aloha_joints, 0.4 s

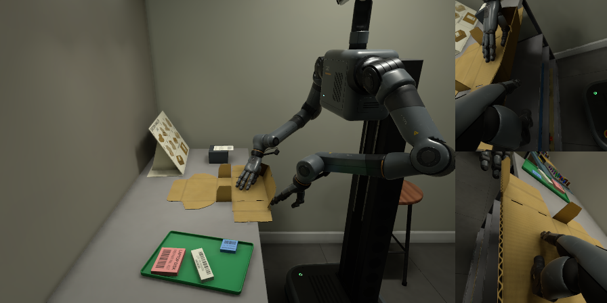R joints -5 40 -39 106 40 -40 -21, 409 -156 810, 1 -1 -100, 59 81 0, 57, tips 26 76 96, 33 143 96, 6 154 100, -22 144 96. L joints -16 51 -44 127 26 -54 -11, 286 164 848, -11 20 -97, -48 85 22, 61, tips 25 -71 104, 34 -144 95, 6 -153 102, -22 -144 97. Torso joints 816. Base. Camera 594 1113 1462, -4 -94 -35, -100 5 -2
[-0.283, 0.887, -0.763, 2.209, 0.460, -0.942, -0.194, 0.63, 0.025, -0.071, 0.104, 0.034, -0.144, 0.095, 0.006, -0.153, 0.102, -0.022, -0.144, 0.097, -0.086, 0.702, -0.680, 1.847, 0.694, -0.706, -0.365, 0.59, 0.026, 0.076, 0.096, 0.033, 0.143, 0.096, 0.006, 0.154, 0.100, -0.022, 0.144, 0.096, 0.816, 0.000, 0.000, 0.000]

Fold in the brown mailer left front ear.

[0.033, 0.891, -0.792, 2.078, 0.824, -1.024, -0.485, 0.63, 0.025, -0.071, 0.104, 0.033, -0.145, 0.094, 0.006, -0.153, 0.102, -0.022, -0.145, 0.096, -0.060, 0.669, -0.702, 1.794, 0.649, -0.756, -0.337, 0.66, 0.023, 0.064, 0.110, 0.034, 0.146, 0.092, 0.006, 0.147, 0.108, -0.021, 0.144, 0.097, 0.814, 0.000, 0.000, 0.000]
